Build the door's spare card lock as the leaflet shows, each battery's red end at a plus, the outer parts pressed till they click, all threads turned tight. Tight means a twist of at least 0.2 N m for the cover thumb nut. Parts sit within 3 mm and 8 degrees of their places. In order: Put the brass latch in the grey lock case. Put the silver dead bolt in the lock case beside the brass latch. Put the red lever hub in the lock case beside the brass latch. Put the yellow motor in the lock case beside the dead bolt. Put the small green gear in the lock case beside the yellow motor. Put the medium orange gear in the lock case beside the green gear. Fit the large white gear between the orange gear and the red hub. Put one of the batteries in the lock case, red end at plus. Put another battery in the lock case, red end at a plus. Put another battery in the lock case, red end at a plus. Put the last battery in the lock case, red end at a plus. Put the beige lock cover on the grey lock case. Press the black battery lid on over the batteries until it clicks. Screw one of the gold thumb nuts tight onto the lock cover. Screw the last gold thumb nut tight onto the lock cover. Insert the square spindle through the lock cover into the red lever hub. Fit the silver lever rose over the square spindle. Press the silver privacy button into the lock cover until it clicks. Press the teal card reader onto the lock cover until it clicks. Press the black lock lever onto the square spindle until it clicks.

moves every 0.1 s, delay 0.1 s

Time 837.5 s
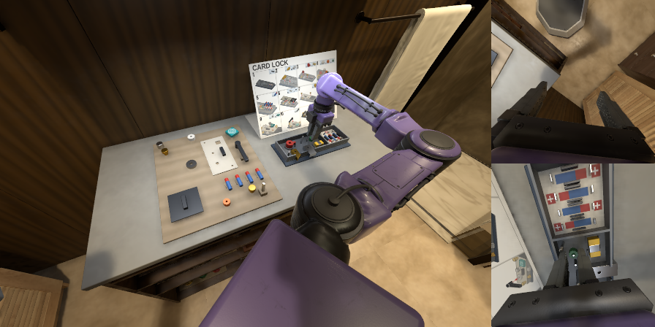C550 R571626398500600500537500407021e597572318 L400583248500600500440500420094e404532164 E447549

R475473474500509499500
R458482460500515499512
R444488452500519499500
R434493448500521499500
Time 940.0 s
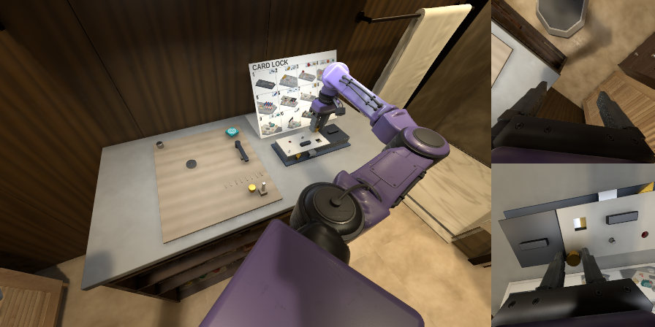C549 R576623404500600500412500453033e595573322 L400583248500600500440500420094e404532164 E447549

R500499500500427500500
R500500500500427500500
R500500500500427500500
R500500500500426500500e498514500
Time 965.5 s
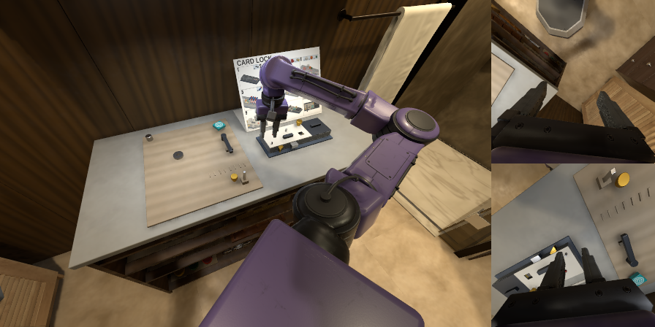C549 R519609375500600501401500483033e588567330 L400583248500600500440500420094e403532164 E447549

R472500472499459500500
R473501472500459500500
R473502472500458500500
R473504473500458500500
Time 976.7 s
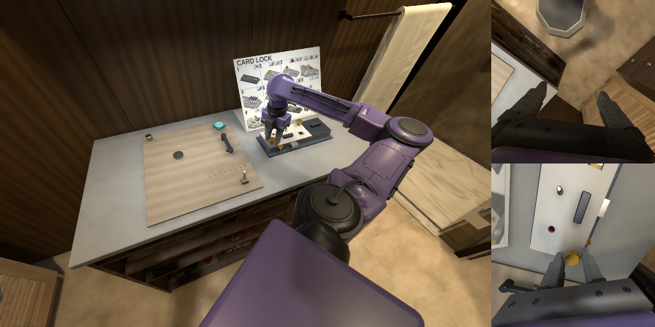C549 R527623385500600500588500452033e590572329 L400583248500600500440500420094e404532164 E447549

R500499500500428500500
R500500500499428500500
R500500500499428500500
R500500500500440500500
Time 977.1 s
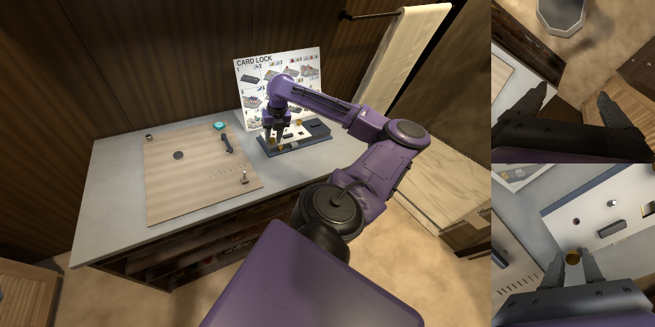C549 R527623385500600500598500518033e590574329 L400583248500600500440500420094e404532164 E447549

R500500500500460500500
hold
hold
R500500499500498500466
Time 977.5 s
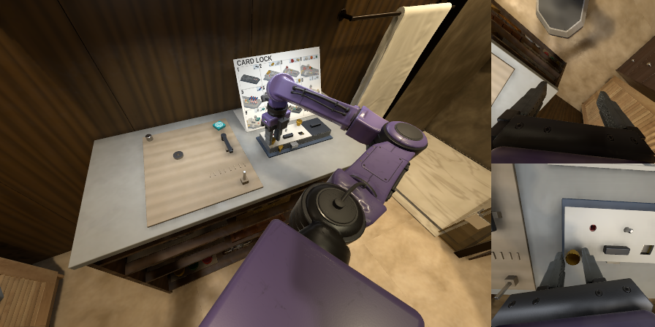C549 R527623385501600500581500558033e589575329 L400583248500600500440500420094e404532164 E447549

hold
hold
hold
R500499500500512500500
R500499500500533500500
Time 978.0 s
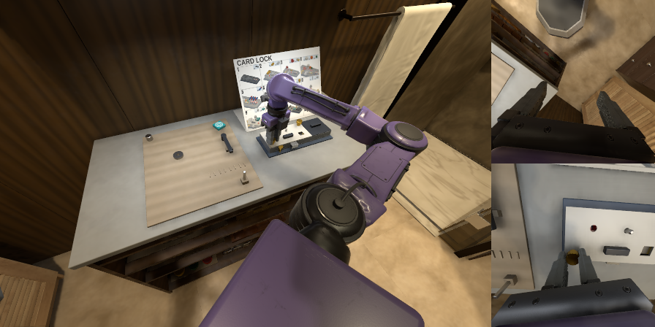C550 R527623385501600500581500559023e590575329 L400583248500600500440500420094e404532164 E447549

R500500500500554500500
R500500500500568500500
R500500500501573500500
R500500500501574500500
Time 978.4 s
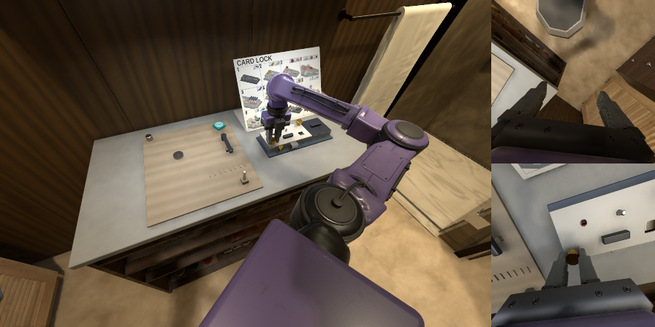C549 R527623385500600500600500509023e590574329 L400583248500600500440500420094e404532164 E447549

R500500500501575500500
R501499500500575500500
R501499500500575500500e500489499
R501499500500575500500
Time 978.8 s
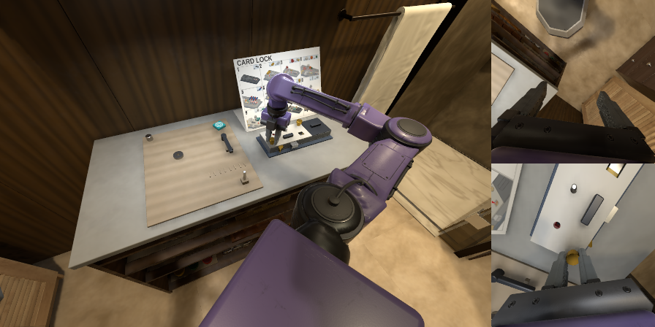C550 R527623385500600500576500435023e590572329 L400583248500600500440500420094e404532164 E447549

R501499500500575500500
R501500499501575500500
R501499499501574499500
R501499499500574499500
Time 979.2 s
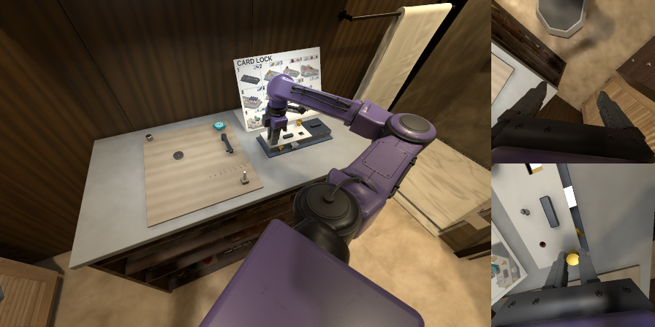C550 R527623385500600500506500400023e590569329 L400583248500600500440500420094e404532164 E447549

R501499499500574499500
R501499499500575499500
R501499499500575499500
R501499498500575499500
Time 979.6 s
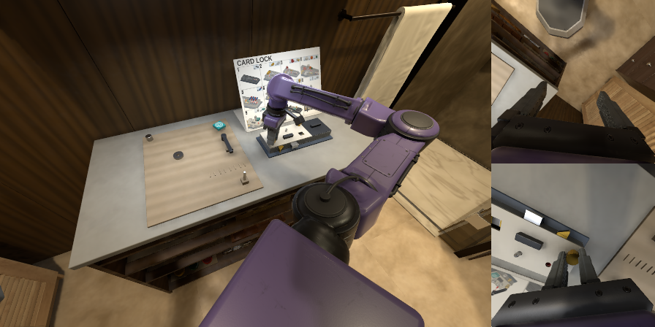C550 R527623385500600500433500426023e590567329 L400583248500600500440500420094e404532163 E447549

R501499498500575499500
R501499498500575499500e498486499
R501499498500575499500
R501499498500575499500
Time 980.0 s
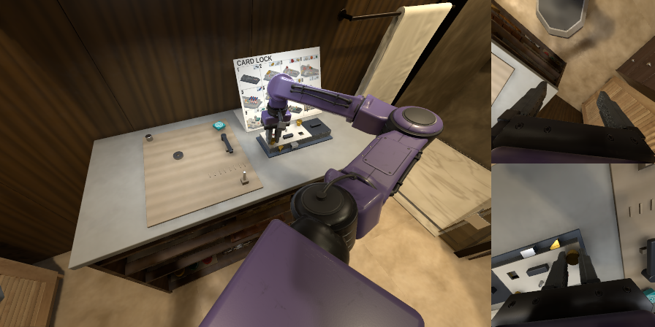C550 R527623385500600500400500496023e589563328 L400583248500600500440500420094e403532163 E447549

R501499498500574499500
R501499498500574499500
R500499498500574499500
R500499498500575499500
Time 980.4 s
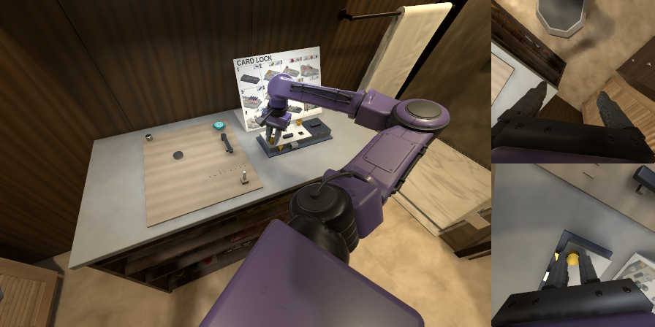C550 R527623385500600500427500569023e588559328 L400583248500600500440500420094e404532163 E447549

R500499498500563500500
R500499498500542500500
hold
hold
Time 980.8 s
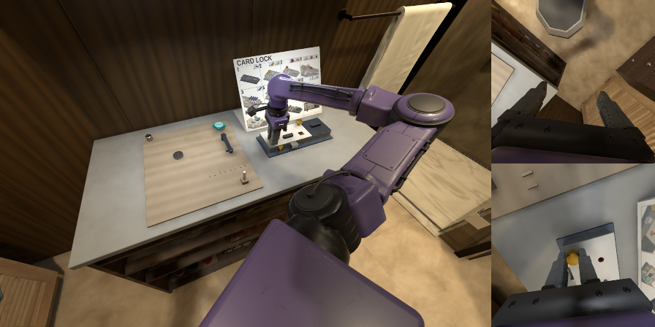C550 R527623385500600500479500598023e588557328 L400583248500600500440500420094e404532164 E447549

hold
hold
R500499499500500500510
hold
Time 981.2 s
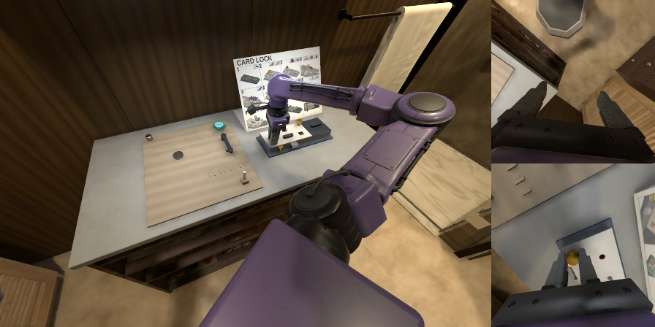C550 R527623385500600500486500599023e588557328 L400583248500600500440500420094e404532163 E447549

hold
hold
R500500500500496500500
R500500500500478500500
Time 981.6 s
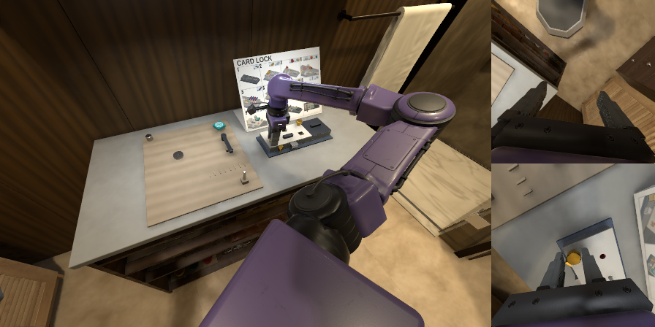C549 R527623385500600500486500599033e588557328 L400583248500600500440500420094e404532164 E447549

R500500500500456500500
R500500500500438500500
R500500500500429500500
R499500500499426500500
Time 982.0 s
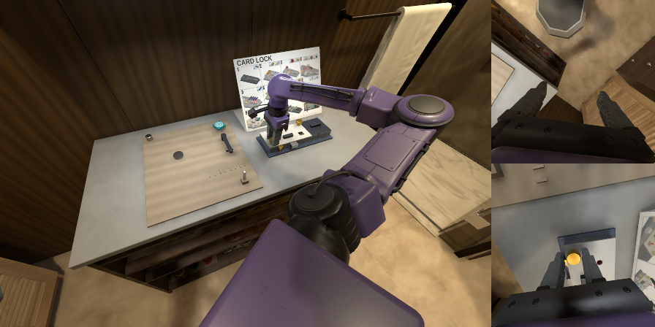C549 R527623385500600500445500584033e589560328 L400583248500600500440500420094e404532164 E447549

R500500500499426500500
R500500500500426500500
R500500500500426500500
R500500500500425500500
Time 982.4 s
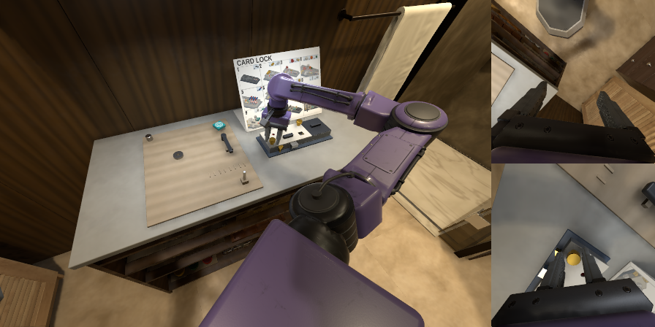C549 R527623385500600500402500520033e589563328 L400583248500600500440500420094e404532164 E447549

R500500499500425500500
R500500500500425500500
R500500500500426500500
R500500500500426500500e500506501
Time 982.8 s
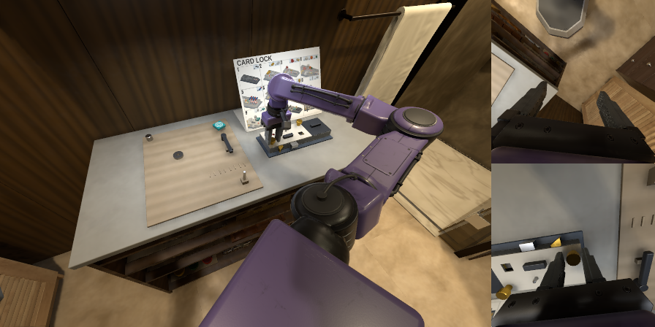C549 R527623385500600500418500443033e590567329 L400583248500600500440500420094e404532164 E447549

R500500500500426499500
R500500500500425500500
R500500500500425500500
R500500500500425500500
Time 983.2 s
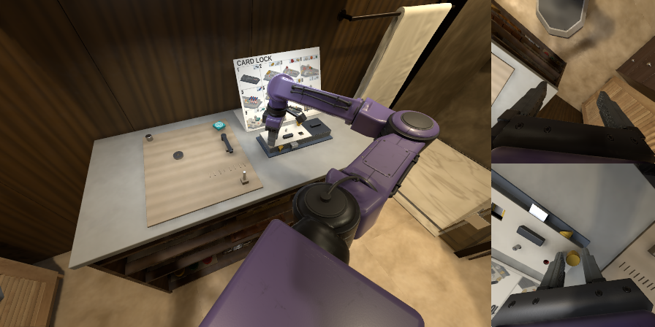C549 R527623385500600500483500402033e590569329 L400583248500600500440500420094e403532164 E447549

R500500499500426500500
R500500499500426500500
R500499499500426500500
R499499500500425500500
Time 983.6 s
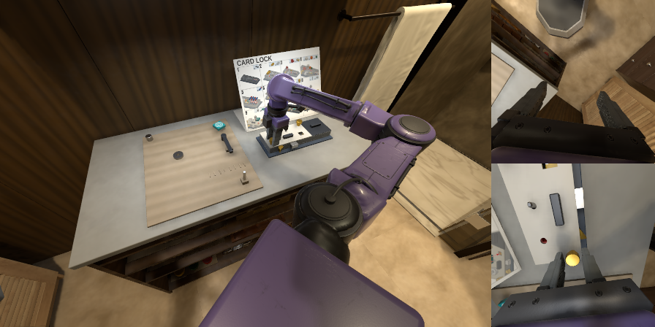C549 R527623385500600500558500419033e590572329 L400583248500600500440500420094e403532164 E447549

R499500500500425500500
R500500500500425500500
R500500500500426500500
R501500500500426500500
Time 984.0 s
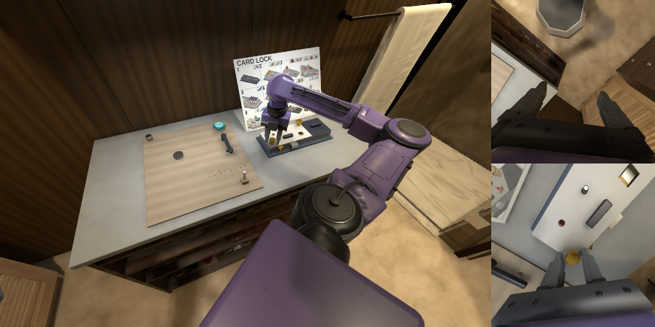C549 R527623385500600500599500485033e590574329 L400583248500600500440500420094e404532164 E447549

R500500500500429500500e499503502
R500500500500447500500
hold
hold
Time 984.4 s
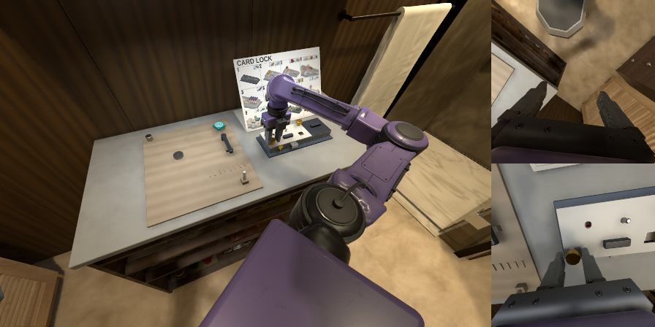C549 R527623385500600500585500552033e590575329 L400583248500600500440500420094e403532164 E447549

R500500500500497500467
hold
hold
hold
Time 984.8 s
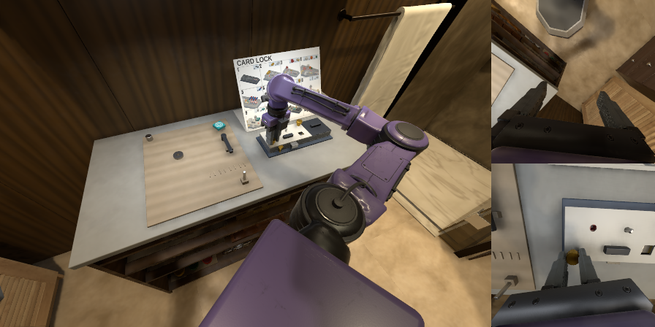C549 R527623385500600500582500557023e590575329 L400583248500600500440500420094e403532164 E447549

R500500500500504500500
R500500500500522500500
R500500500500544500500
R500500500500562500500
R500500500500571500500
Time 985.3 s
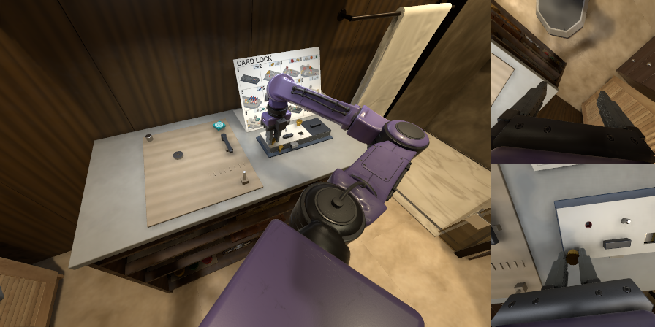C549 R527623385500600500596500526023e590574329 L400583248500600500440500420094e404532164 E447549

R500500500500573500500
R500500500500574500500
R501500500500575500500
R501500500500575500500
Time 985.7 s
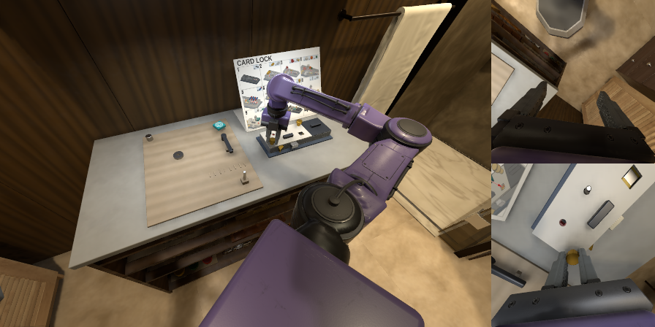C549 R527623385500600500587500450023e590572329 L400583248500600500440500420094e404532164 E447549

R501500500500575500500
R501500500500575500500
R501500500500575499500
R501500499500575499500
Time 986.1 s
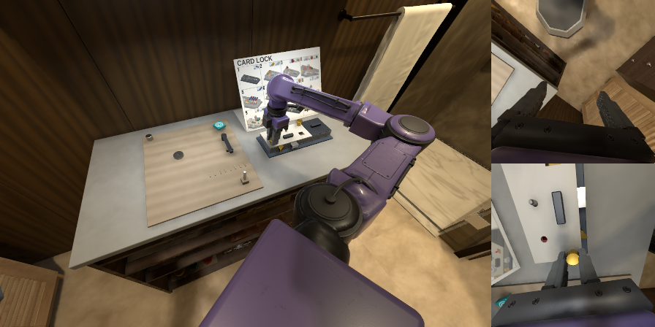C550 R527623385500600500525500403023e590570329 L400583248500600500440500420094e404532164 E447549

R501500499500575499500
R501500499500575499500e500490499
R501500499500574499500
R501500499500574499500
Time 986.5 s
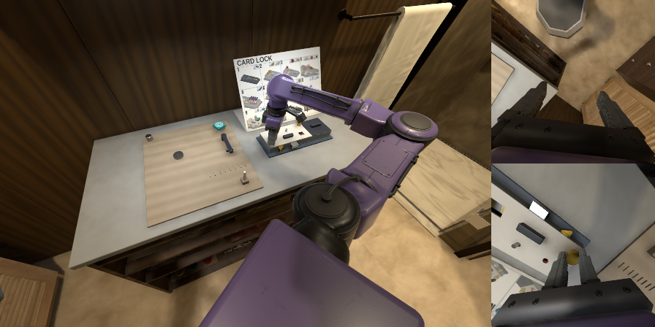C550 R527624385500600500448500415023e590568329 L400583248500600500440500420094e404532164 E447549

R501500498500574499500
R501500498500575499500
R501500498500575499500
R501500498500575499500e498486499
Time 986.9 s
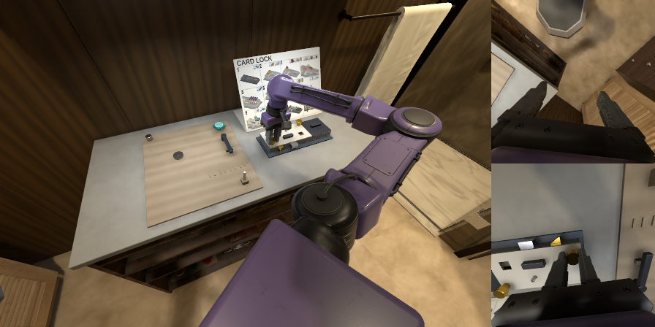C550 R527624385500600500403500478023e589565328 L400583248500600500440500420094e403532163 E447549

R501500498500575499500
R501500498500575499500
R501500498500575499500
R500500498500574499500
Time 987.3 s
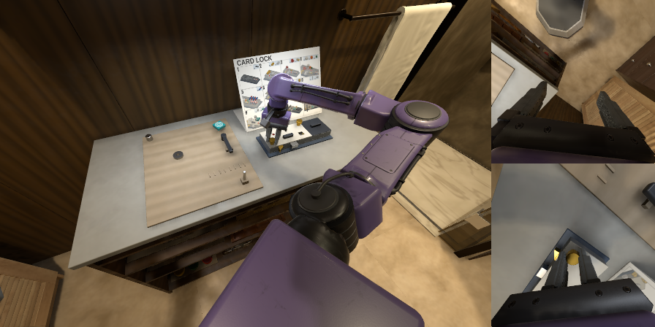C550 R527623385500600500411500546023e589562328 L400583248500600500440500420094e404532164 E447549

R500500498500574500500
R500500498500571500500
R500500498500553500500
hold
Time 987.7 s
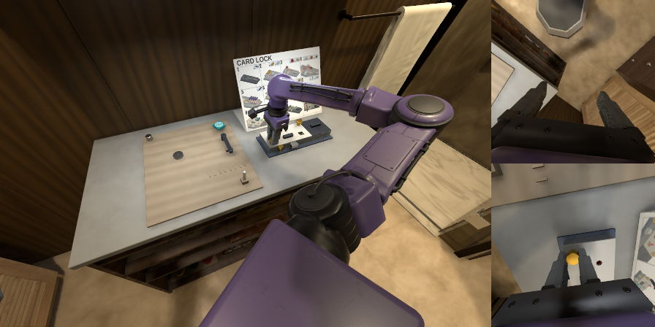C550 R527623385500600500476500597023e588557328 L400583248500600500440500420094e404532164 E447549

hold
hold
hold
hold
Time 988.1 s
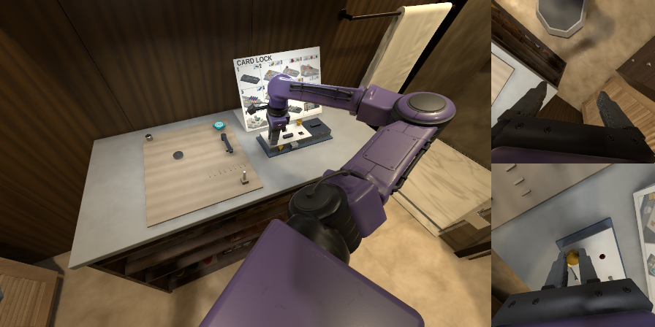C550 R527623385500600500487500599023e588557328 L400583248500600500440500420094e404532164 E447549

R500500499500500500510
hold
hold
hold
R499499500500487500500
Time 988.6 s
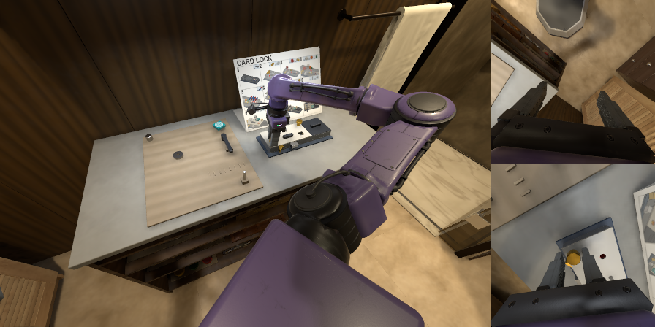C549 R528623385500600500487500599033e588557328 L400583248500600500440500420094e404532164 E447549

R499499500500466500500
R499500500499444500500
R500500499499431500500
R500500500499425500500
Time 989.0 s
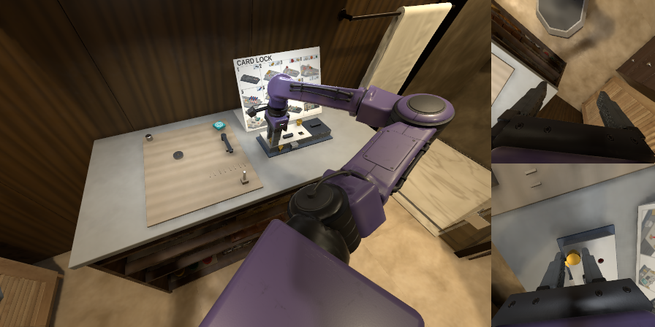C549 R527623385500600500454500589033e588559328 L400583248500600500440500420094e404532164 E447549

R500500500500424500500
R500500500500423500500
R500500500500423500500
R500500500500423500500
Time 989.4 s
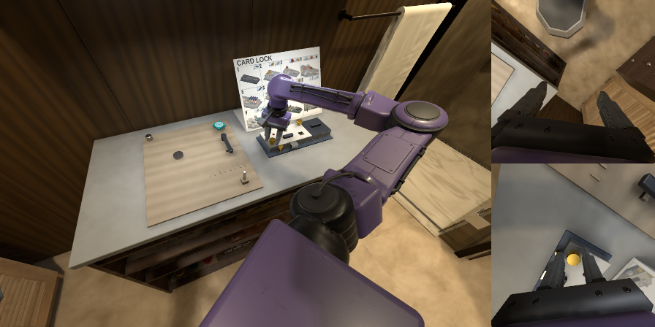C549 R527623385500600500404500527033e589563329 L400583248500600500440500420094e404532164 E447549

R500500500500423500500
R500500500500423500500
R500500500500423500500
R500500500500423500500
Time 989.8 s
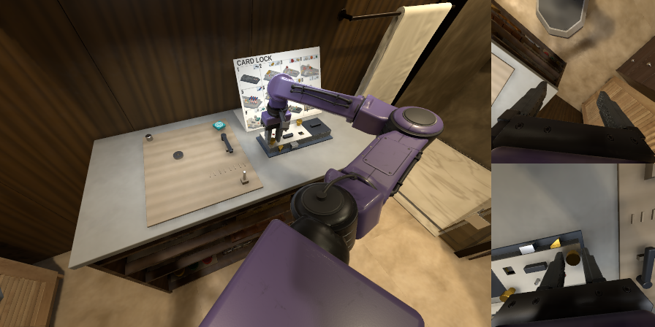C549 R527623385500600500410500457033e589566329 L400583248500600500440500420094e404532164 E447549

R500500500500424500500e500507501
R500500500500424500500
R500500500500424500500
R500500499500423500500
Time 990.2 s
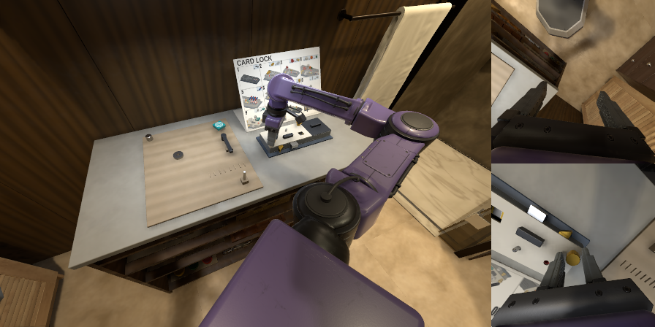C549 R527624385500600500479500402033e590569329 L400583248500600500440500420094e404532164 E447549

R500500499500423500500
R500500499500423500500
R500500500500423499500
R500499500500423500500
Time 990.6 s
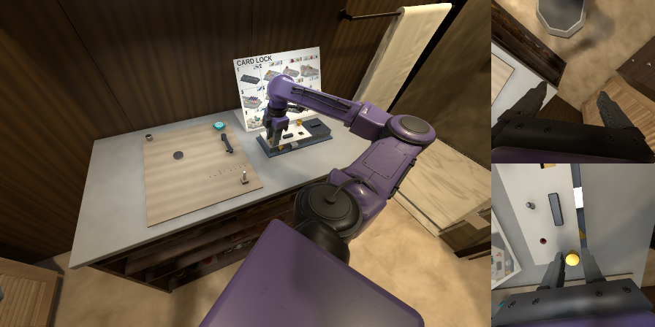C549 R527624385500600500549500413033e590571329 L400583248500600500440500420094e403532164 E447549

R500499500500423500500
R500500500500423500500
R500500500500423500500e500505501
R500500500500423500500
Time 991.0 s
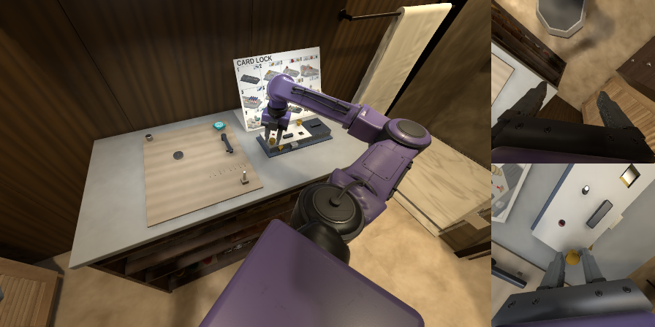C549 R527623385500600500599500487033e590574329 L400583248500600500440500420094e404532164 E447549

R500500500500423500500
R500500500500424500500
R500500500500424500500
R500500500500436500500
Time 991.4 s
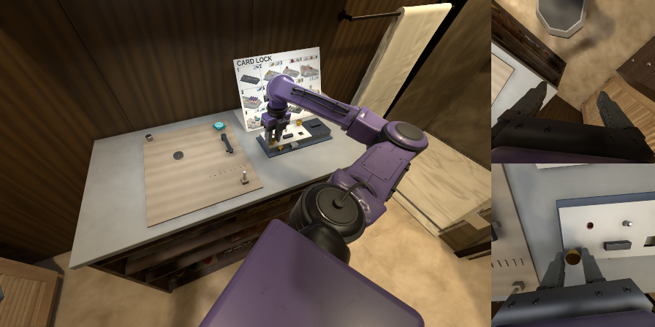C549 R527624385500600500577500564033e590576329 L400583248500600500440500420094e403532164 E447549

R500500500499457500500
hold
hold
R500500500500498500466
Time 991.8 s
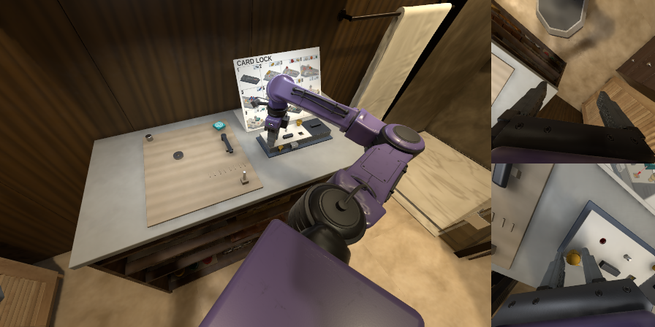C549 R527624385500600500540500592033e589577330 L400583248500600500440500420094e403532164 E447549

hold
hold
hold
hold
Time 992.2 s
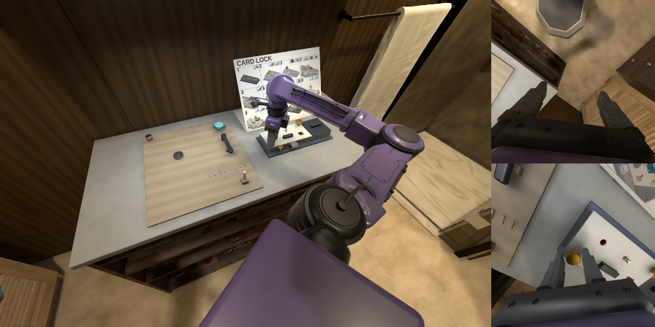C549 R527624385500600500539500592028e589577330 L400583248500600500440500420094e403532164 E447549

hold
R500500499500512500500
R500500499500533500500
R500500499500554500500
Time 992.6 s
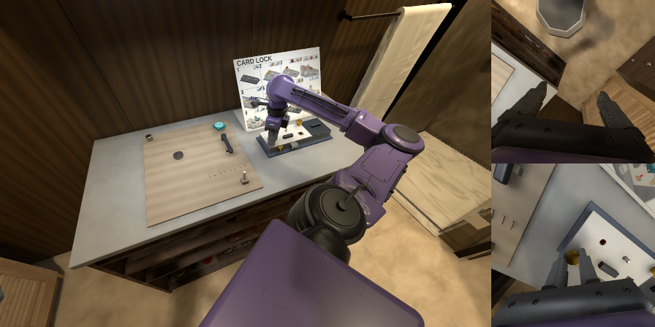C550 R527624385501600500543500590023e589577329 L400583248500600500440500420094e403532164 E447549

R500500499500568500500
R500500499500573500500
R500500500501574500500
R500500500501575500500
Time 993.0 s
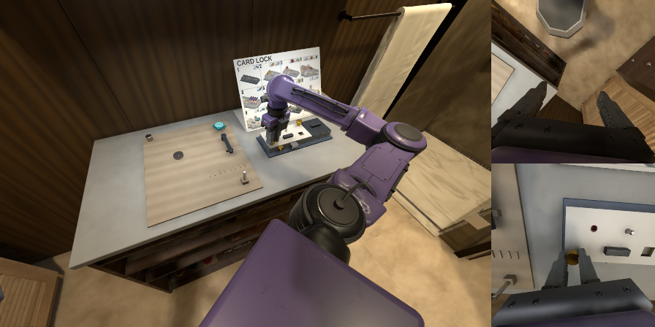C550 R527624385500600500591500542023e590575329 L400583248500600500440500420094e404532164 E447549

R500500500501575500500
R500500500500575500500e500490499
R500500500500575500500
R501500500500574500500
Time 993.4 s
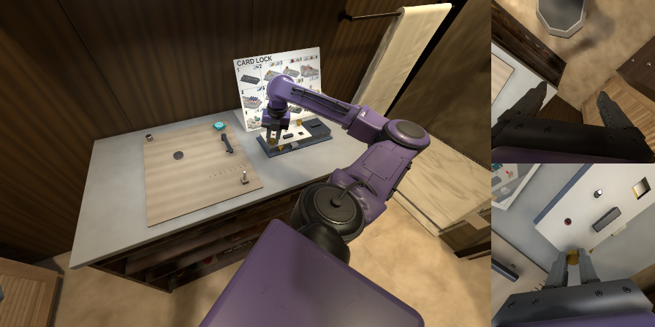C549 R527624385500600500593500464023e590573329 L400583248500600500440500420094e403532164 E447549

R501500500500575499500
R501500500500575499500
R501500500500575499500
R501500499500575499500
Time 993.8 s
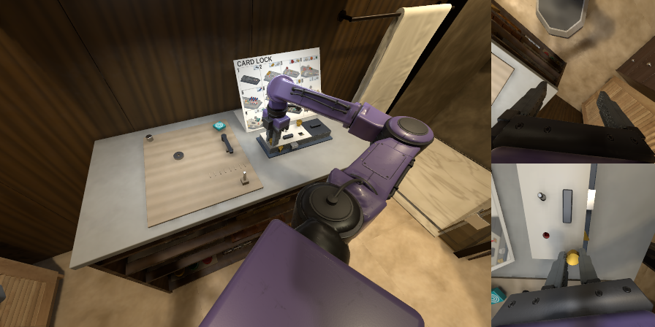C549 R527624385500600500548500412023e590571329 L400584248500600500440500420094e404532164 E447549

R501500499500574499500
R501500499500575499500
R501500499500574499500e499488499
R501500499500575499500
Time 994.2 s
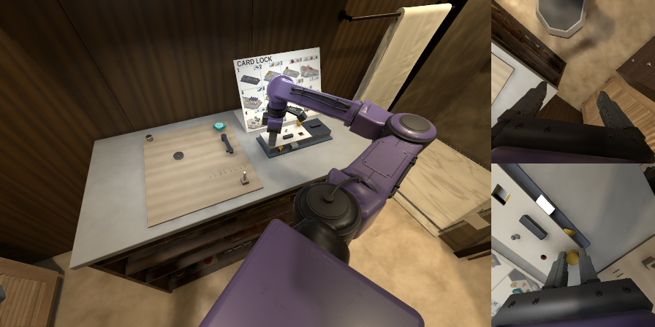C550 R527624385500600500462500408023e590569329 L400584248500600500440500420094e403532163 E447549

R501500499500575499500
R501500498500575499500
R501500498500575499500
R501500498500574499500
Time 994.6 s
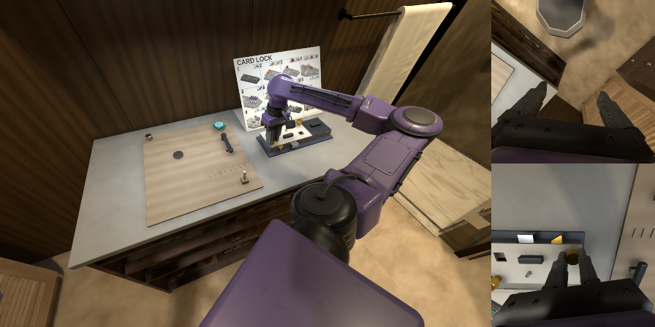C550 R527623385500600500407500463023e589564329 L400583248500600500440500420094e404532164 E447549

R501500498500574499500
R501500498500575499500
R501500498500576500500
R500500499500564500500
